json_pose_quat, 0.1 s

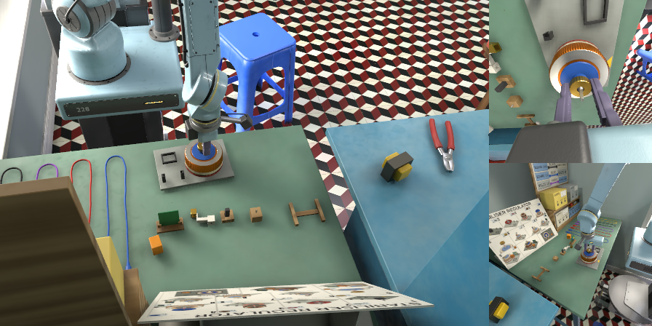R 389 241 76, 0 0 -100, -99 -15 0, 28. Base. Camera 1067 154 875, -61 16 -78, 20 98 5
{"arm": {"position": [0.389, 0.241, 0.076], "rotation": [0.001, 0.758, -0.653, 0.001], "gripper": 0.028}, "base": [0.000, 0.000, 0.000]}

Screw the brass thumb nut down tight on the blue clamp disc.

{"arm": {"position": [0.389, 0.237, 0.076], "rotation": [0.001, 0.663, -0.749, 0.000], "gripper": 0.001}}
